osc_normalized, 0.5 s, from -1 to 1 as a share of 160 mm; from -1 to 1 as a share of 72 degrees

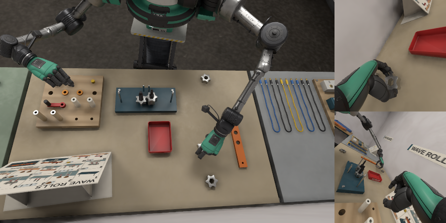R 447 -312 218, 17 48 -86, 29 81 51, 19, tips 15 23 124, 15 71 126, 6 43 74, -10 40 66, -22 39 60. L 585 288 61, 0 0 -100, -89 45 0, 40, tips 15 -20 124, 23 -76 125, 6 -74 125, -10 -41 57, -22 -40 52. Base. Camera 817 74 924, -41 3 -91, -13 99 9

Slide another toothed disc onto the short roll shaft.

[0.000, 0.000, 0.000, 0.000, 0.000, 0.000, 0.61, 0.000, 0.000, 0.000, 0.000, 0.000, 0.000, 0.000, 0.000, 0.000, 0.000, 0.000, 0.000, 0.000, 0.000, 0.000, -0.130, -0.570, 0.363, 0.001, 0.001, 0.025, 0.47, 0.000, 0.000, 0.000, 0.000, 0.000, 0.000, 0.000, 0.000, 0.000, -0.006, -0.005, -0.004, -0.002, -0.006, -0.006, 0.000, 0.000, 0.000]
